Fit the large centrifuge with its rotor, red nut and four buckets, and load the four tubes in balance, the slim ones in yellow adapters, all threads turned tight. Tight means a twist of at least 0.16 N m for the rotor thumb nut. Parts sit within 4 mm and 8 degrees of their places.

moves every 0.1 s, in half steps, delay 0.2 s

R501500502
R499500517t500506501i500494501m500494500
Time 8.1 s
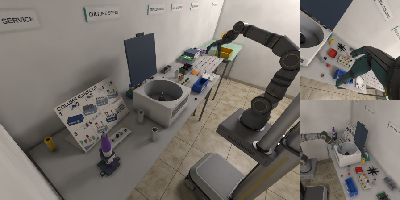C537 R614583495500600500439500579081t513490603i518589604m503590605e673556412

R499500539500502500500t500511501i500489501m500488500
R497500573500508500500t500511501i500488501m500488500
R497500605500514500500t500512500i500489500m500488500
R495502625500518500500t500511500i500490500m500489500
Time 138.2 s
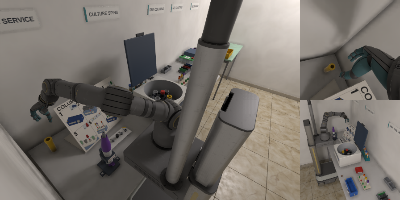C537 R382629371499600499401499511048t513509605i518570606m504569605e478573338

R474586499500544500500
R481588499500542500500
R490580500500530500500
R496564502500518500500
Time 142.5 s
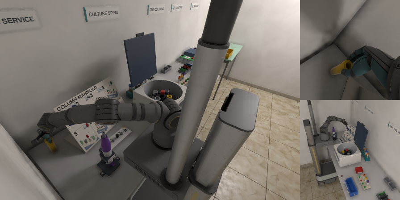C537 R373667371500600500415500553029t513518604i518559605m503560605e468588347

R504400501500496500500
R511378495500490500500
R523372487500484500500
R542380470500480500500
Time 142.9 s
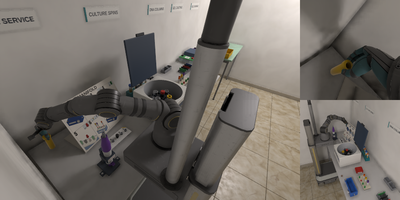C537 R373657371500600500415500553029t513518604i518559605m503560605e469581350

R561394457500478500500t501515497i500491498m501494499
R579416440501476498500t501516497
R592436432501476498500
R601454426499476497500t501516496m500493498
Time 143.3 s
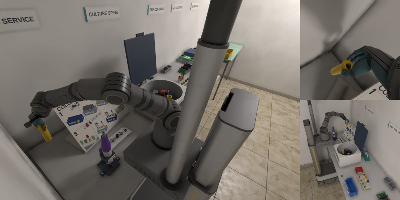C537 R378638368499600500411499545029t513518604i518559605m503560605e479565350

R605466424498476499500
R608472423498476499500
R607474420498474499500
R607474420499474497500
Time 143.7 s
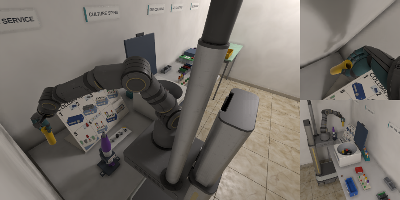C537 R393627356499600500405499532029t513519604i518559605m504560605e495551349

R607474420501476498500
R607474420501476498500
R606474422500476500500
R605474424498478499500
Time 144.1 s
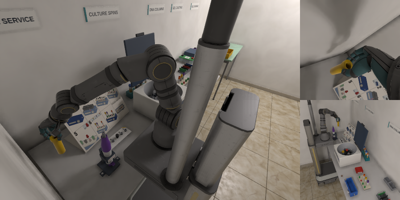C537 R414622340499600500401500515028t513519604i518559605m503560605e511543353

R601474426498482499500
R587476436499488497500
R567482451
R541488472
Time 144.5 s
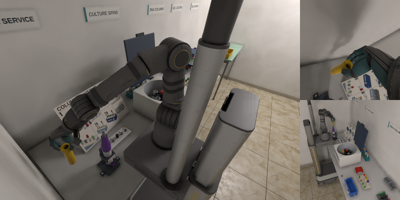C537 R433618326499600500400499501028t513519604i518559605m503560605e523540364

hold
R506498499500498500500
hold
hold
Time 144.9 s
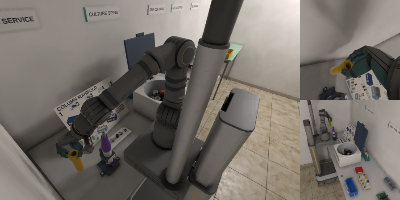C537 R442615319500600500400500499028t513519604i518559605m503560605e526540368

hold
R499498502 B494500500
B481500500
B465500500
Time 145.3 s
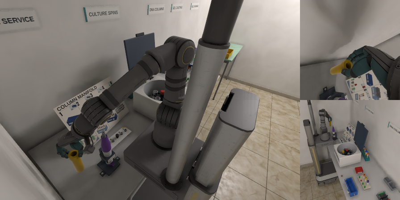C537 R442615319500600500400500498028t513519604i518559605m503560605e526540368

B451500500
B443500500
B441500500
B446500501
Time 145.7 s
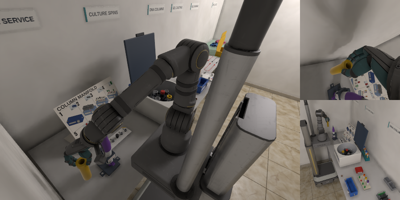C537 R451615312500600500400500498028t513519604i518559605m503560605e535540361

B458500501
B474500500
B490499500
B499496500
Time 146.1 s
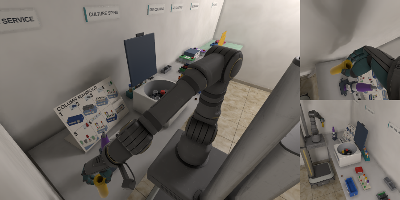C537 R470615298499600500400499498028t513519604i518559605m503560605e553540348

B501491500
B500484500
B500478500
B500472500
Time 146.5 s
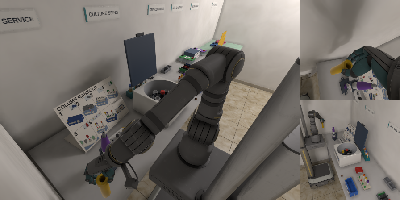C537 R471615300500600500400500498028t513519604i518559605m503560605e556540348

B500467500
B500461501
B500456501
B500451500
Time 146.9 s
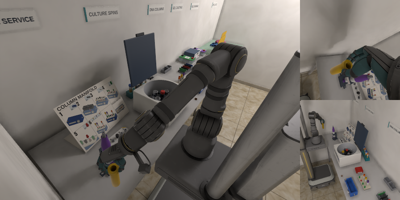C537 R479615309500600500400500498028t513519604i518559605m503560605e562540357

B500447500
B500442500
B500438501
B501434501
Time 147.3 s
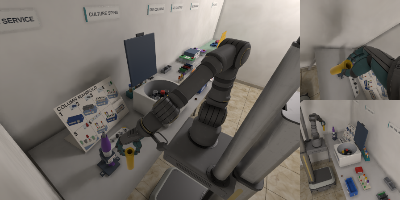C537 R489615323500600500400500498028t513519604i518559605m503560605e573540372

B501431501
B500428500
B500425500
B500423500
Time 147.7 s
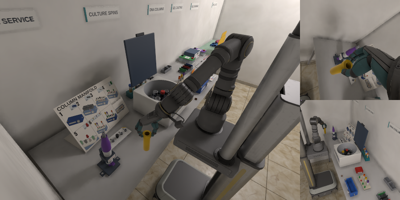C537 R506615346500600500400500497028t513519604i518559605m503560605e588540393

B500421501
B500420501
B500419501
B500419500
